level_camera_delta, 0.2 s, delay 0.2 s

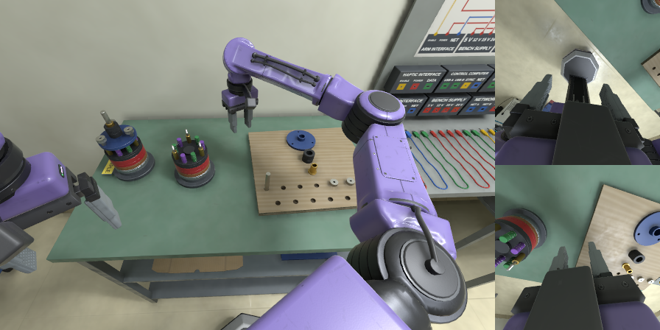R -22 433 552, 0 100 0, 87 0 50, 42. L -239 285 120, 0 100 0, 82 0 57, 94. Base. Head -34 49. Camera 591, 0 75 66, 100 0 0

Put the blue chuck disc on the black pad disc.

R610530537500466499500 L500500500 B500500500
